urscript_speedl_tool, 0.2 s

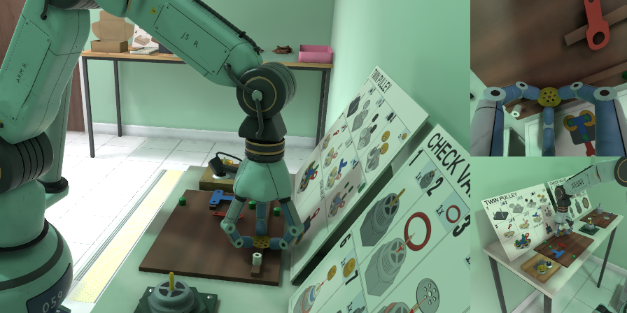R 52 379 638, 1 100 -1, 89 -1 45, 31, tips 0 -23 133, 21 12 133, -21 12 133. Base. Camera 397, 1 34 94, 100 -3 0

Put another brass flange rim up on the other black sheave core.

speedl(in_tool([0.000, 0.000, 0.000, 0.00, 0.00, 0.00]), a=5)
rq_move(225)
set_thumb([0.000, -0.004, -0.003])
set_index([0.001, -0.003, -0.008])
set_middle([-0.001, -0.002, -0.007])
set_base([0.000, 0.000, 0.00])
